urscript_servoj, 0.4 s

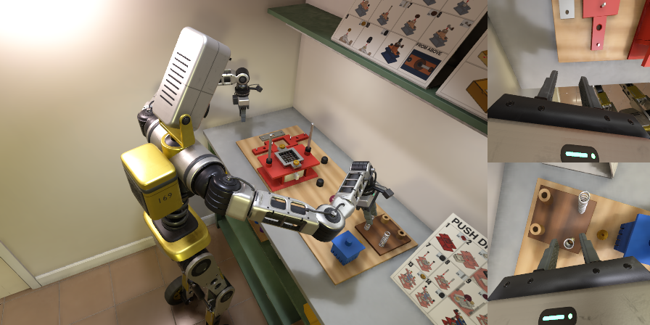R joints 68 49 -70 70 51 -90 93, 550 -443 97, 12 -41 -91, -96 -28 0, 40. L joints 92 48 -89 84 91 -93 6, 509 279 183, 0 0 -100, -50 -87 0, 42. Torso joints 476. Base. Camera -258 -700 987, 46 59 -66, 79 -62 0
servoj([1.1929, 0.8555, -1.2211, 1.2289, 0.8830, -1.5658, 1.6301]) # right
rq_move(162) # right
servoj([1.6081, 0.8414, -1.5550, 1.4587, 1.5949, -1.6149, 0.0974]) # left
rq_move(158) # left
set_torso([0.476])
set_base([0.000, 0.000, 0.0000])

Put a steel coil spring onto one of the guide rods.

servoj([1.1800, 0.8541, -1.2220, 1.2279, 0.8790, -1.5535, 1.6358]) # right
set_base([0.000, 0.000, 0.0001])
